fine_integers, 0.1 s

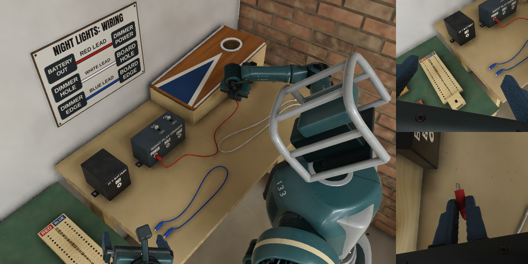R 405 -532 82, -1 -46 -89, -100 2 0, 11. L 392 297 324, 60 -62 -50, -80 -48 -36, 110. Base. Camera 98 636 1088, 27 -65 -71, -93 -38 0
40473,-53179,8225,19339,-19774,4719,1098,39181,29736,32396,20969,-14859,14598,11000,0,0,0

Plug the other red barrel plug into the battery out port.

42259,-47697,8345,20671,-18669,4976,0,39175,29734,32402,20964,-14856,14601,11000,-5,1,1
